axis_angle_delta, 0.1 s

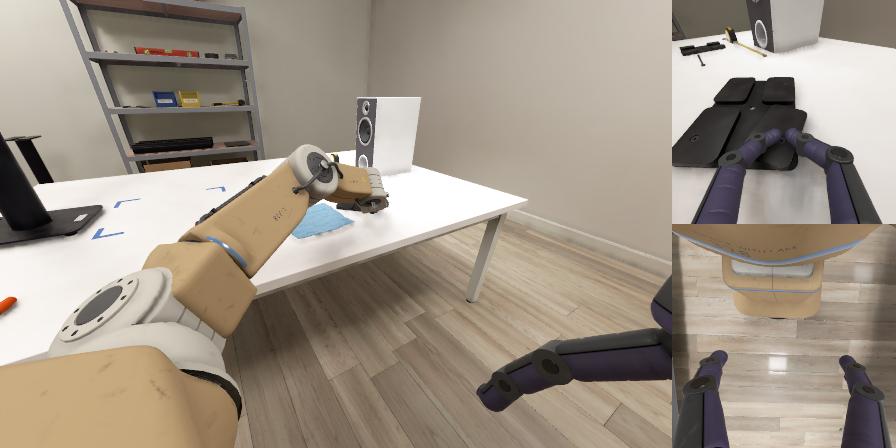R 316 43 186, -16 0 -99, 0 100 0, 126, tips 0 -74 146, 0 74 147. L 668 735 24, 56 70 -43, 78 -62 1, 4, tips 0 10 146, 0 -11 147. Camera 177 82 361, 41 79 -46, 89 -46 0

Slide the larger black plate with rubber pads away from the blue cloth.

right position: 0.0 0.0 0.0
left position: 1.3 -3.3 -0.9; rotation: -0.66 0.69 0.29 1.7; gripper: 0.6; thumb: 0.0 0.4 0.1; index: 0.0 0.2 0.0
